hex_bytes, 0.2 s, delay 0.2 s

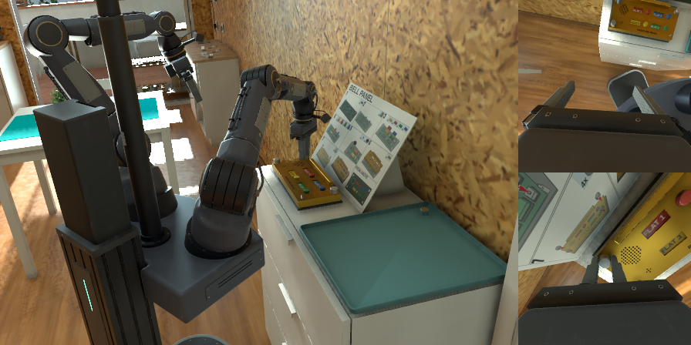R 116 631 1468, 0 100 0, -54 0 -84, 22. L -226 370 1388, 29 95 10, 32 0 -95, 110. Base. Camera 1493, -3 43 90, 100 7 0

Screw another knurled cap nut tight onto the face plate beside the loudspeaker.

8008008007FD7F9B81FEE800800800800800800000800800800
